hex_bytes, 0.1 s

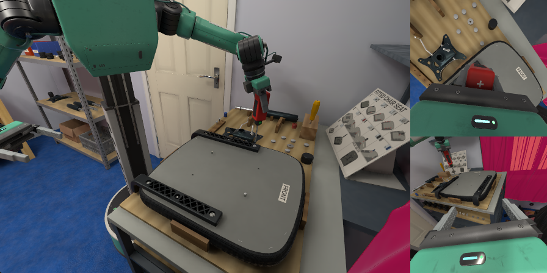R -486 295 455, 96 26 -7, -8 1 -100, 110. L 212 256 653, 34 94 6, 17 0 -99, 42. Base. Camera 523, -1 51 86, 100 1 0

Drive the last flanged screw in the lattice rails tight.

8008008008008008000007F78077FD800800800B4B800800800
